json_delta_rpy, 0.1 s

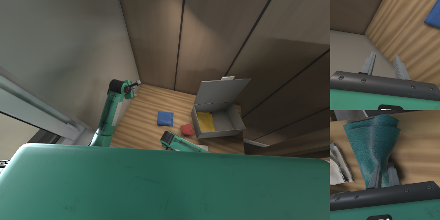R 321 -43 849, -3 -20 -98, 13 97 -20, 16. L 635 251 1106, 57 -8 -81, -80 -24 -54, 42. Base. Head 3 58. Camera 124 4 1702, 53 3 -85, 5 -100 0

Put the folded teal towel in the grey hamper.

{"right": {"position": {"x": -0.7, "y": -1.4, "z": 2.1}, "grip": 0.07}}
